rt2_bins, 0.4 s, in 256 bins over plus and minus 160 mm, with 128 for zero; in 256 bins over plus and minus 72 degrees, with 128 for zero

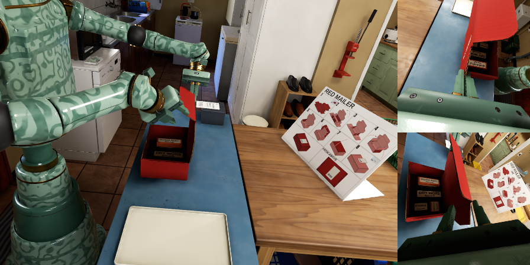R 519 -145 257, 53 62 -58, 74 0 67, 41. L 570 151 185, -4 -66 -75, -100 2 4, 2. Base. Camera 522 -878 628, 8 86 -50, 99 -2 12

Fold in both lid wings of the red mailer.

0 146 84 112 132 184 129 154 128 128 128 128 128 128 255 128 128 128
